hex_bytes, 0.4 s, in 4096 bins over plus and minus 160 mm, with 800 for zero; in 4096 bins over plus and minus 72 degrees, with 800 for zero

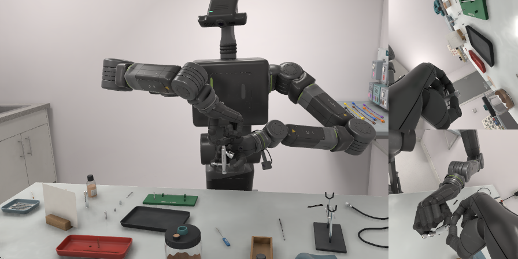R 75 283 937, 4 100 2, 87 -4 50, 0, tips 17 38 106, 20 51 108, 7 43 67, -10 41 60, -21 41 54. L 64 350 930, -37 24 -90, 92 -1 -38, 0, tips 18 -35 106, 19 -55 108, 7 -45 62, -10 -43 56, -22 -42 51. Base. Camera 502, -1 24 97, 100 4 0

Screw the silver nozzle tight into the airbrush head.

7FD7DD7FD7FB7D2B4FFFF8008008008008008008008008008008008008008008007FF7FB800800800800FFF800800800800800800800800800800800800800800800800800800
